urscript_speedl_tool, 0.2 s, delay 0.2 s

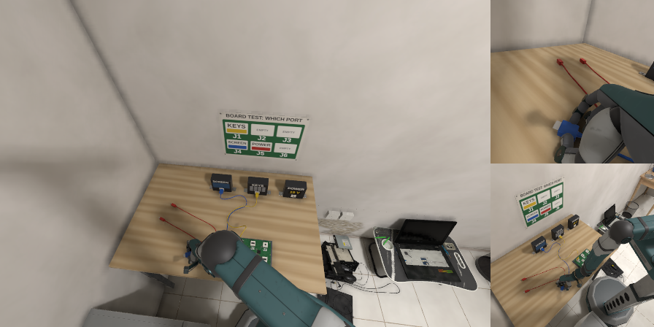R -263 995 268, -48 87 -14, -28 0 96, 7, tips 19 30 107, 20 61 108, 7 43 66. Base. Head 38 51. Camera 993, 0 77 64, 100 0 0

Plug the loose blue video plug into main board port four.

speedl(in_tool([-0.060, -0.028, -0.125, -0.17, -0.52, -0.74]), a=5)
rq_move(255)
set_thumb([0.000, 0.000, 0.000])
set_index([0.000, 0.000, 0.000])
set_middle([0.000, 0.005, -0.003])
set_base([0.000, 0.000, 0.00])
set_head([0.00, 0.00])
